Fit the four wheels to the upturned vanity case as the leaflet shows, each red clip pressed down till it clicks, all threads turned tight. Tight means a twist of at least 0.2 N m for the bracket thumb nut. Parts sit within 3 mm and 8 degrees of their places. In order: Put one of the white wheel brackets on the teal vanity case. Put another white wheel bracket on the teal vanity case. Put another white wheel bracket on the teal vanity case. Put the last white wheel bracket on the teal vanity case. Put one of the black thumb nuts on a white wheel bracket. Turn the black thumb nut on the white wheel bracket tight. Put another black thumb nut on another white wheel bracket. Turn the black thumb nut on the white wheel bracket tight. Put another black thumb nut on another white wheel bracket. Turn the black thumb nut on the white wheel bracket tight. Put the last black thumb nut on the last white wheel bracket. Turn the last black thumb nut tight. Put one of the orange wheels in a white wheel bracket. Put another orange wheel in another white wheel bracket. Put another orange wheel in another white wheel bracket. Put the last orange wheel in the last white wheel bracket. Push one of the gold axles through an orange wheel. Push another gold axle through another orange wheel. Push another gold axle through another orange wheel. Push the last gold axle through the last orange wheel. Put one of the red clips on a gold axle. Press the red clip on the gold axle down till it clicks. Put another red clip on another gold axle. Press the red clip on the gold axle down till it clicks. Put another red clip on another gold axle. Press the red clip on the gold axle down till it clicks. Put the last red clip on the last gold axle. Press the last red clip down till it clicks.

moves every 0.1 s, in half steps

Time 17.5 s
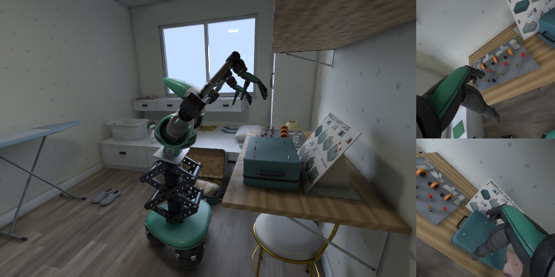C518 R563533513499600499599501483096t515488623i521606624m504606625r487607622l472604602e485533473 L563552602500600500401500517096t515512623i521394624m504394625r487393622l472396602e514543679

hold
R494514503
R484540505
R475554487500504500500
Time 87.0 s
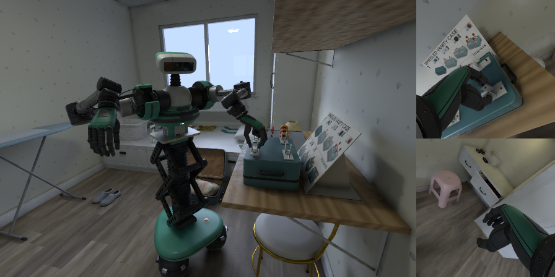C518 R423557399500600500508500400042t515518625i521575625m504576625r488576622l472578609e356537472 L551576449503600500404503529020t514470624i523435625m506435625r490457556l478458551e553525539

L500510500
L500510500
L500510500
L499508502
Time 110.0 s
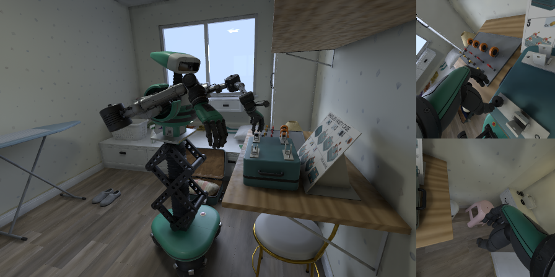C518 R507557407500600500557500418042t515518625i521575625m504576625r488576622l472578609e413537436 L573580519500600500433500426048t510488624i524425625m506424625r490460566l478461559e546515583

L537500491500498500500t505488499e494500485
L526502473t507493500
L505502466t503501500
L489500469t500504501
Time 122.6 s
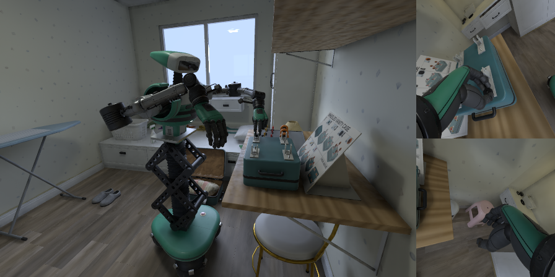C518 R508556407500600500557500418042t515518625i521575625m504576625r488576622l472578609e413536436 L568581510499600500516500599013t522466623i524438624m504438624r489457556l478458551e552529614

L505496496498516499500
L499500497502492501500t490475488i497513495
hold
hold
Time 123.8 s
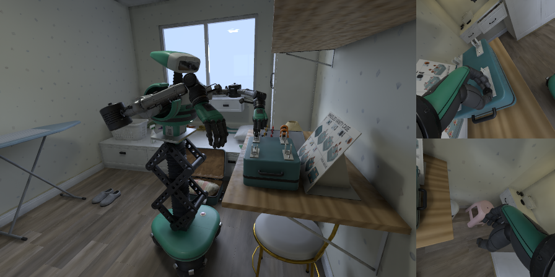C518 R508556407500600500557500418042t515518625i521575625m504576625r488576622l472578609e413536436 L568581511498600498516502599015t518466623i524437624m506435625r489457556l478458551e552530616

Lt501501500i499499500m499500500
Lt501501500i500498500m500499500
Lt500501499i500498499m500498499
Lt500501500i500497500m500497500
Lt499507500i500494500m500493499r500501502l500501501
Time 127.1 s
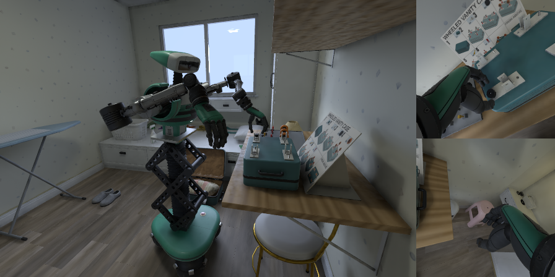C518 R508557407500600500557500418042t515518625i521575625m504576625r488576622l472578609e413536436 L569578510500600499405500531042t515482624i523425625m506425626r490460566l478461560e550511603

L500500500503462499500
L500500500500462500500
L500500500500464500500e492492468
L500500500502464501500
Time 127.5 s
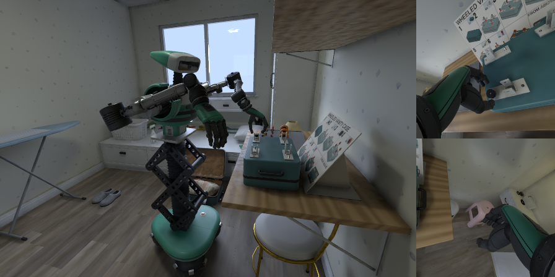C518 R508557407500600500557500418042t515518625i521575625m504576625r488576622l472578609e413536436 L570578510501600500400501502042t515482624i523425625m506425626r490460566l478461560e548511595

L500498500502462501500
L500500500500462500500
L500500500500462500500
L500500500502462501500
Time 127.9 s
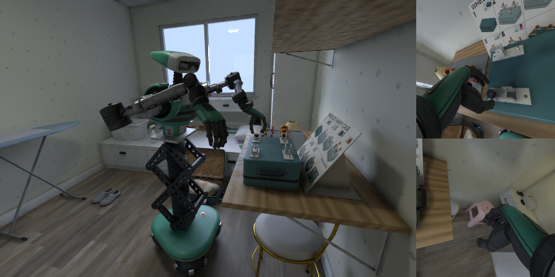C518 R508557407500600500557500418042t515518625i521575625m504576625r488576622l472578609e413536436 L570578510501600500404501474042t515482624i523425625m506425626r490460566l478461560e547512588

L500500500502462501500
L500500500501464498500
L502500501501464498500
L501500503502462501500e488506468
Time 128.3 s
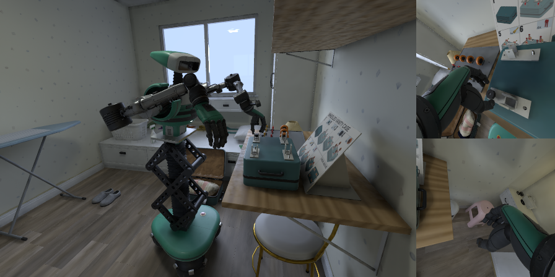C518 R508557407500600500557500418042t515518625i521575625m504576625r488576622l472578609e413536436 L570578510501600500415501448042t515482624i523425625m506425626r490460566l478461560e545514581

L499502502502464501500
L500500500500466500500
L500500500500474500500
L502500501500482500500
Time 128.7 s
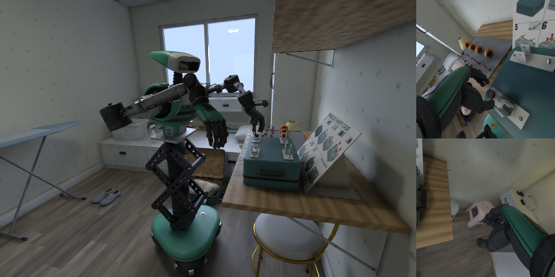C518 R508557407500600500557500418042t515518625i521575625m504576625r488576622l472578609e413536436 L570578510501600500430501428042t515482624i523425625m506425626r490460566l478461560e543516576

L502500501500490500500
hold
hold
hold
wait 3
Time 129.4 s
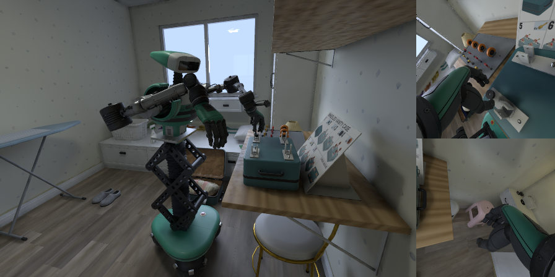C518 R508557407500600500557500418042t515518625i521575625m504576625r488576622l472578609e413536436 L570578510501600500434501425042t515482624i523425625m506425626r490460566l478461560e543516575

Re505512498 L496502500e503508499
L491506500
L494514499
L498516499
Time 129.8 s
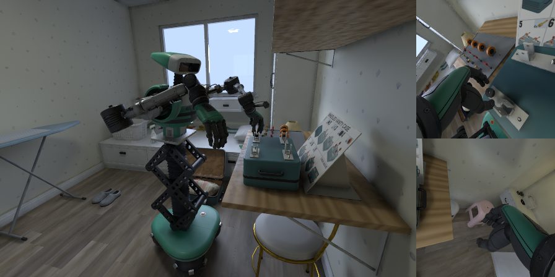C518 R508557407500600500557500418042t515518625i521575625m504576625r488576622l472578609e413538436 L569580510501600500433501425042t515482624i523425625m506425626r490460566l478461560e543518575

L497516501
hold
hold
hold
Lt500495500i500505500m500506500
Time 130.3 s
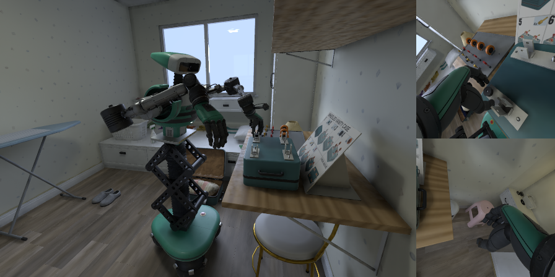C518 R508557407500600500557500418042t515518625i521575625m504576625r488576622l472578609e413537436 L569582510501600500433501425042t515482624i523425625m506425626r490460566l478461560e543519574

hold
Lt500495500
Lt500492498i500504499m500504498r500500499l501500499
Lt500499500i500501500m500500499r500499500
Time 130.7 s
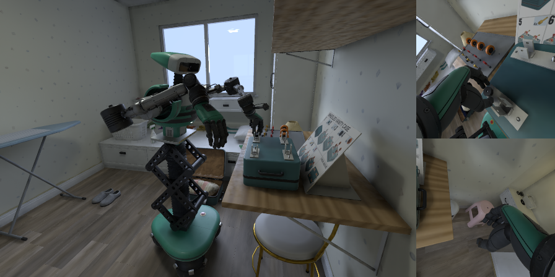C518 R508557407500600500557500418042t515518625i521575625m504576625r488576622l472578609e413537436 L569582510501600500433501425030t515475624i523430625m506431625r490460566l479461560e543519574

Lm500499500
Lt500498501i500503501m500503501r500500501
Li500504500
Lt500495500i500505500m500505500
Lt499495500i500506500m500505500
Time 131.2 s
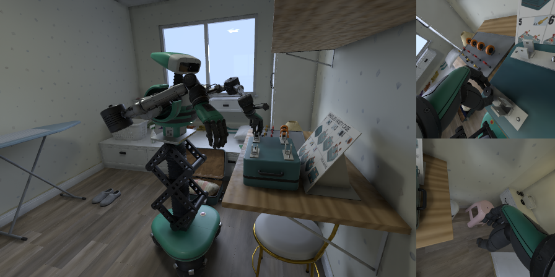C518 R508557407500600500557500418042t515518625i521575625m504576625r488576622l472578609e413537436 L569582510501600500433501425022t516472625i523434625m506435625r490460566l479461559e543519574

Lt499495500m500505500
Lt500499500i500501500m500501500
L500500500t501486495i499506497m500505497r500500498
Lt503474490i498512495m499511494r500500497l500500498
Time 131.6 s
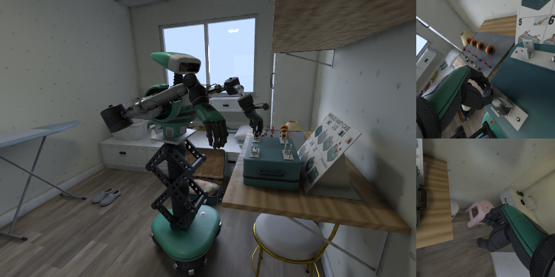C518 R508557407500600500557500418042t515518625i521575625m504576625r488576622l472578609e413537436 L569582510501600500433501425018t515470624i524437625m506437625r490460565l479461559e543519574

Lt504467485i498517494m499515493r500500497
Lr500500497l501500497
Lr500500497
Li496516494m500515493r500500497l501499497
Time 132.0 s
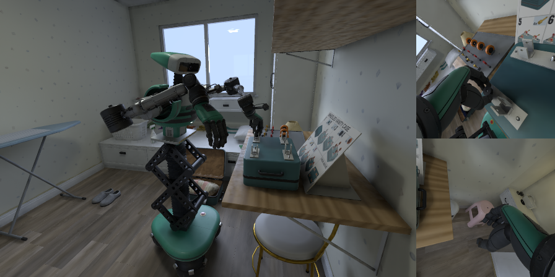C518 R507557407500600500557500418042t515518625i521575625m504576625r488576622l472578609e413537436 L569582510501600500433501425015t516468624i525438625m506438625r490460562l479461556e543519574

Lr500500497
hold
Lr500499497l500500498
hold
hold
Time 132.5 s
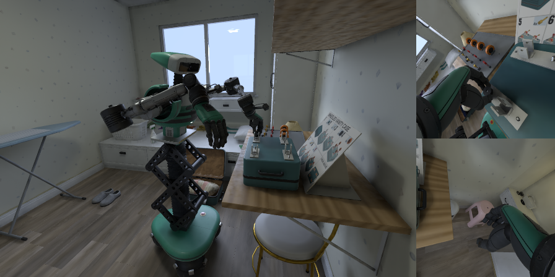C518 R508557407500600500557500418042t515518625i521575625m504576625r488576622l472578609e413537436 L569582510501600500433501425016t516468624i524437625m506438624r491459558l479460552e543519574

L502498501500530500500m499514494r499499499l500499499
L502498501500560500500
L502498501500570500500
L502496501498570499500r500499499l500499499e515476556
